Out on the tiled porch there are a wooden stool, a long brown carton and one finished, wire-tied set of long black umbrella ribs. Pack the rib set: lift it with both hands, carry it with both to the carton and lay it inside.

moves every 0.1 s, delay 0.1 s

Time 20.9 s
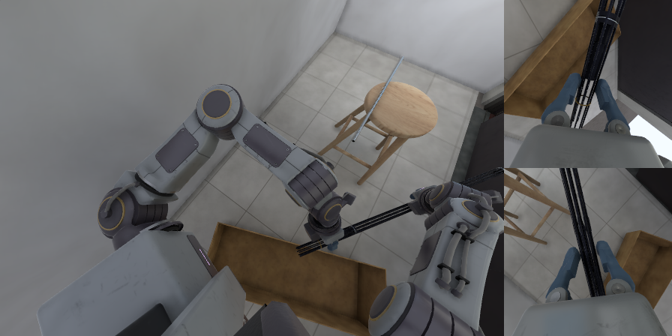C569 R623622273547587514534497406025e550562223 L552622246536584459529448420022e487567305

hold
R498509493501502500500 L496510498501502500500
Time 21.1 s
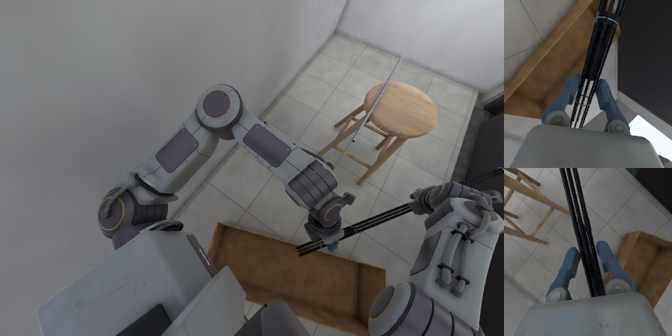C569 R623622273547587514534497406025e550562223 L552622246536584459529448420022e487567305

R496520484502505500500 L492520496502505500500
R492534473503508501500 L485534491503508501500
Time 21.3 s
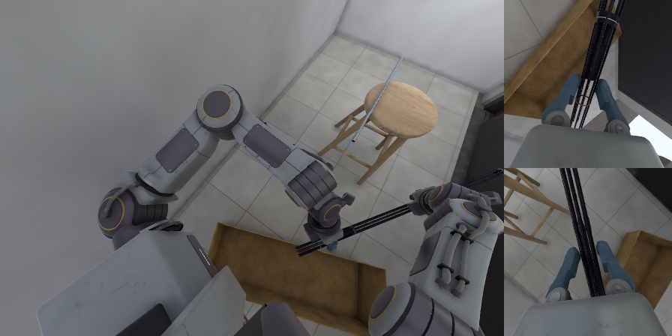C569 R622623272547587514533497406025e550562223 L551624246536584459528448419022e487567305

R486544465503509501500 L479544487504509502500
R481549460504509501500 L474549483504509502500
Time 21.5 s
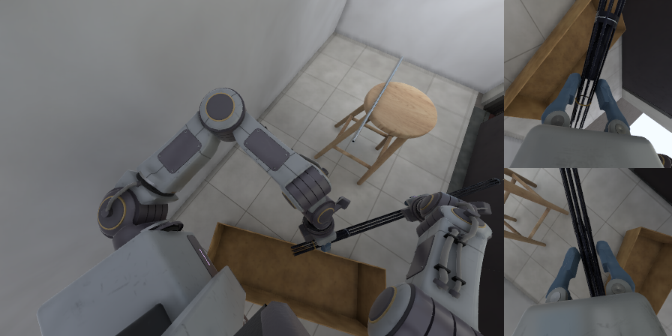C569 R621629267548587514529499404025e549560223 L549629245534584459524450417022e487569305

R478549458504509501500e498494498 L472551481505508502500
R475549458504508501500e503495495 L470550479505508502500
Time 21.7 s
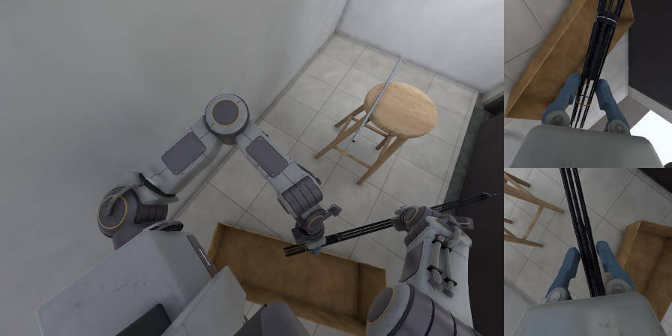C569 R618638261548587514524502403025e547559224 L545638242531586459520452415022e488572305

R473548459503507501500e507499495 L469550478505507502500
R471548459503507501500e511502493 L467549476505506501500
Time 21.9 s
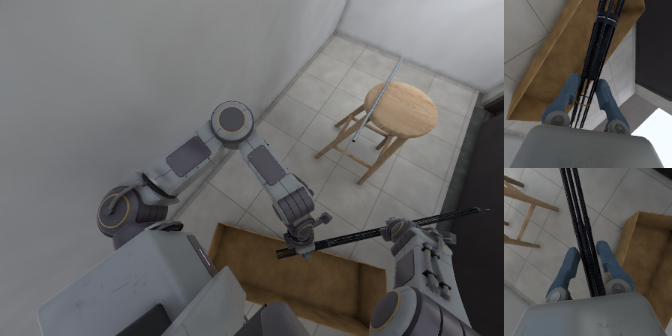C569 R614646254548587514519505402025e548558223 L540646238529587460517454413022e490576304

R469547460503506501500e512506494 L466548476505506501500
R467547461503506501500 L464547477505506501500
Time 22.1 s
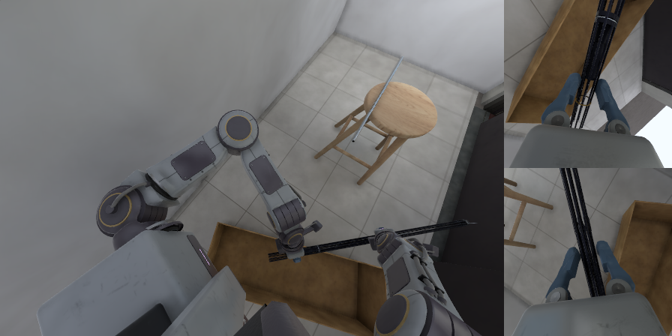C569 R609654247548586514516507402025e549558222 L535654234527588461514456411022e492581303

R465546461503506501500 L463546477505506501500
R464545462503506501500 L461545479505506501500
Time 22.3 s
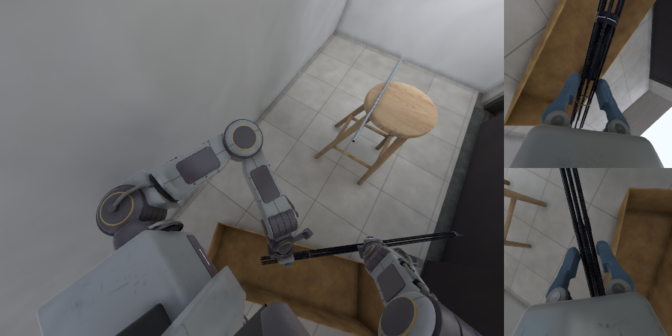C569 R604662240548586515512510401025e551559221 L529662230526589462511459410022e494585300

R462544462503507501500 L460544480505506501500
R461543463504507501500 L459543482505507501500
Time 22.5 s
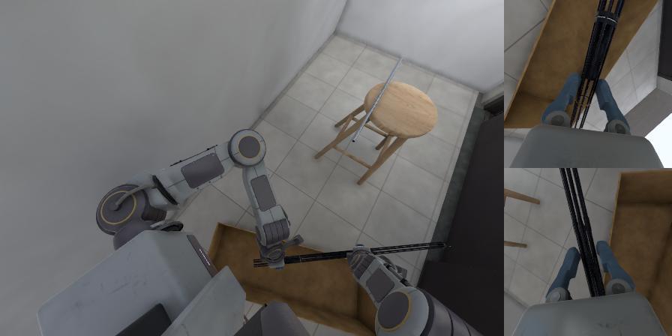C569 R598669234548586515509512401025e553563222 L523670227524590463508461408022e496590298

R459542463504508500500 L457542484505507501500
R457540464504508500500e505539506 L455540486505508501500
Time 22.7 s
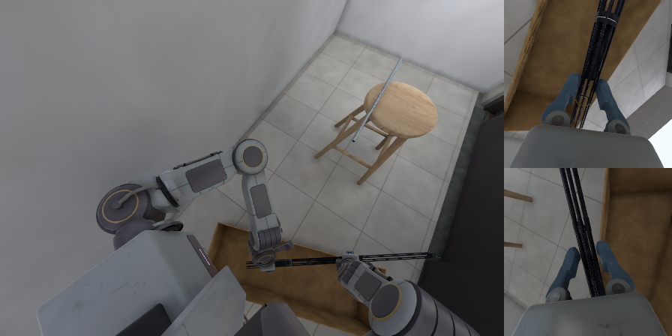C569 R592677228549586515505515401025e554567223 L516677223523591465504463407022e497596295

R454537465504509500500e505542504 L453537490505509501500
R450534467503510500500e508544499 L451534494505510501500
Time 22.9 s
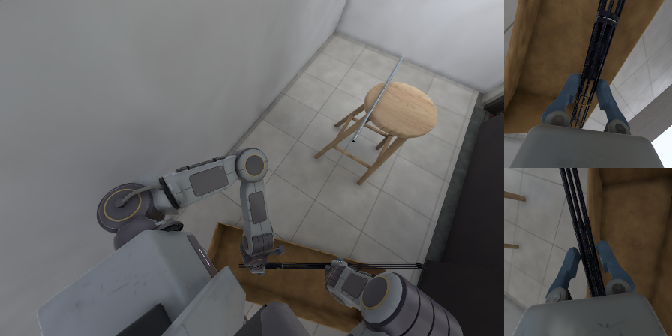C569 R584683222550586515500517402025e555573224 L509684221521592466500465406022e497601292

R447530468503511500500e507548496 L449530498505511500500
R444524470503513500500 L446525504506512500500
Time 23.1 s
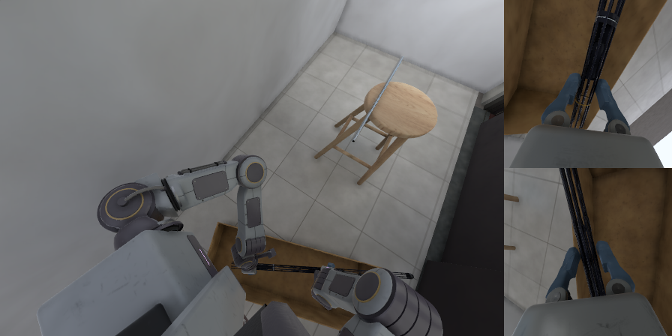C569 R576689216551585514494520402025e556581224 L501689220519593467494468406022e497606290

R442518473504513500500 L446518509506513500500
R449510479503511499500 L453511511505512500500
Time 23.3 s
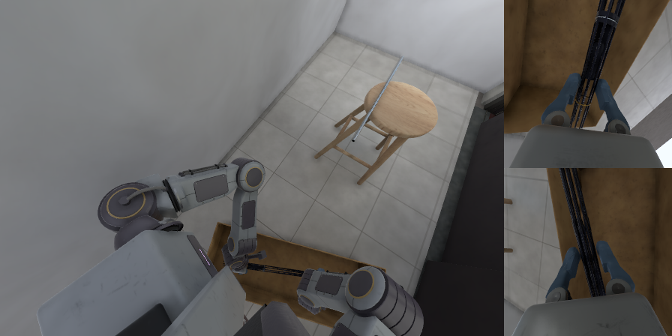C569 R567693211551585512486522403025e557589223 L492693220517593468487470405022e496610289

R460505486503509499500 L464505512504509500500
R477501493 L479502508503505500500
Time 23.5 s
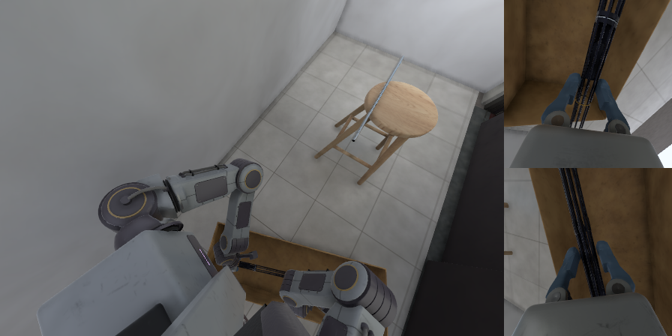C569 R558694207552585510480524405025e554597224 L484695222515594469480473406022e495612289

R490499497
R499499499
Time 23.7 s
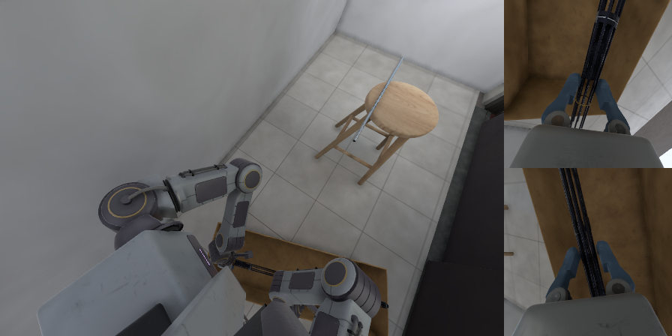C569 R554695206553584510477525406025e551602225 L481695223514594470477474406022e495613289

hold
L500500501
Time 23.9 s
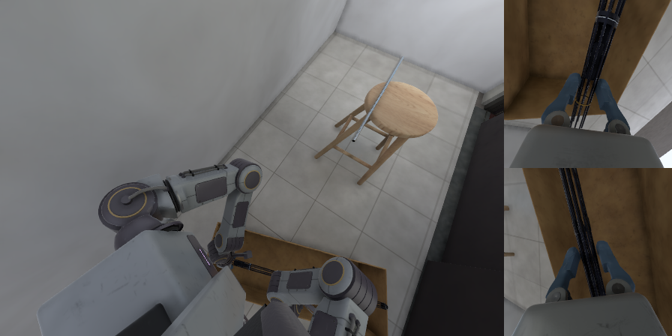C569 R554694206553584510477526406025e550603226 L480695223514595471477474406022e494613289

hold
R500505500 L500506501
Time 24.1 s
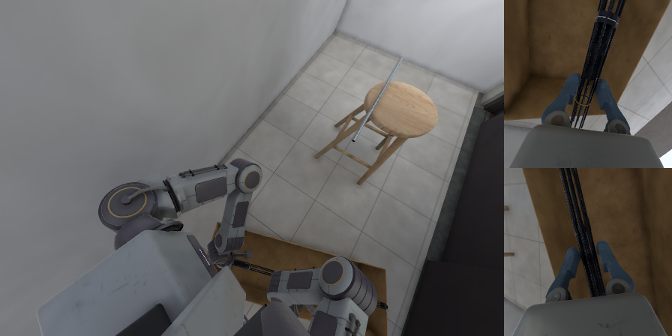C569 R554695206553584510477526406025e550603226 L480695223514595471477474406022e494613289

R502516499e502510494 L502517501501500500500
R503531499499500500500e501519491 L503531501
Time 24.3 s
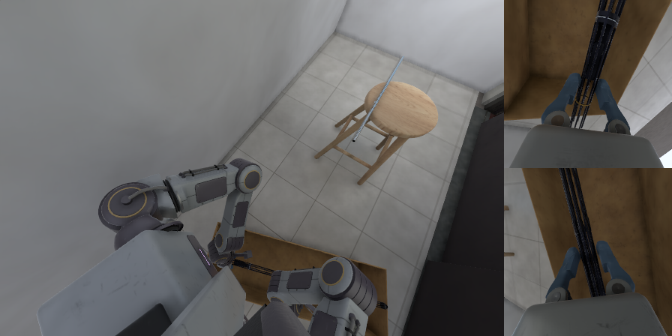C569 R554695206553584510477526406025e550604225 L480696223514595471477474406022e494613289

R503545498 L503545502
R502554498 L502555502
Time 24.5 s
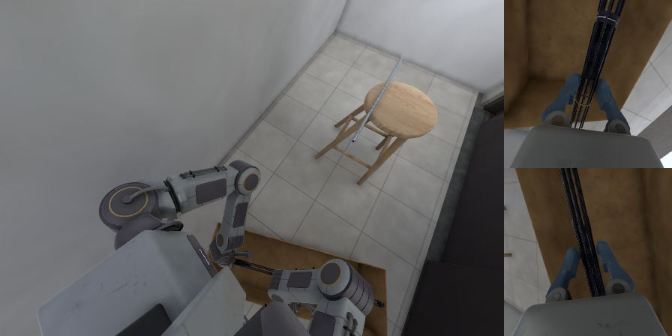C569 R554701206553584510477526406025e550607224 L481702223514595471476475406022e493615288

R501559499 L500560502
R500560499 L499562502
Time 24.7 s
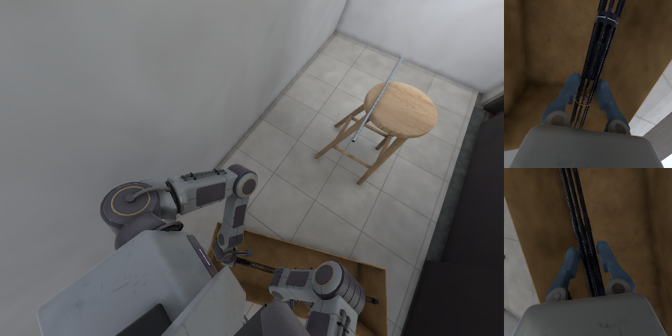C569 R555711206554584509476525406025e549613222 L482711224514595471476475406022e491620287

R500560500 L499562501500500501500
R500557499 L499559501
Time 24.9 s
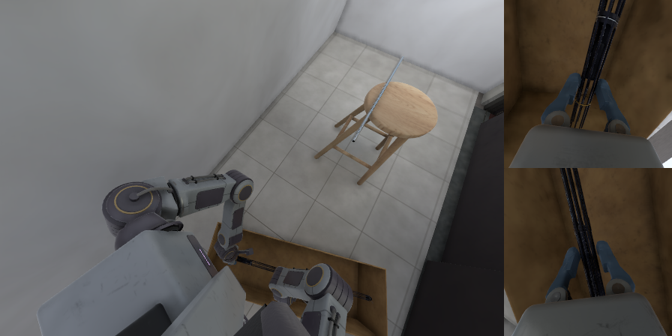C569 R555721206553584509476525406025e546619220 L482721224514595471476475406022e489625284

R500553499 L499554501
R500547500 L498547501
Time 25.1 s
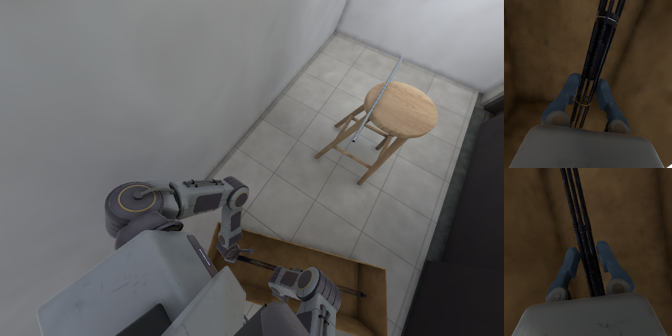C569 R555731206553584509476525406025e542626217 L482731224513595471476474406022e485631280

R500541500 L498542501
R500534500 L498536500501499500500
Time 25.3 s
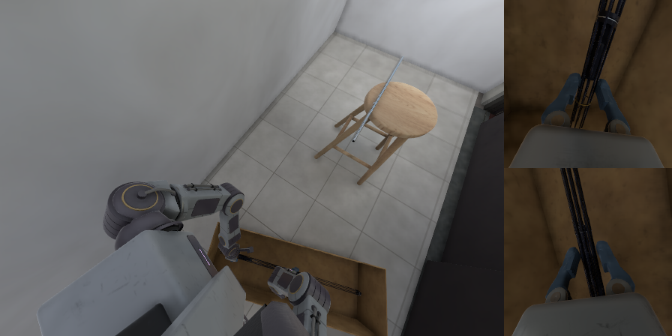C569 R555739206553584509476525406025e538633213 L482739224513595471476474406022e481636276

R500529499 L499530500
R500523499 L499524500
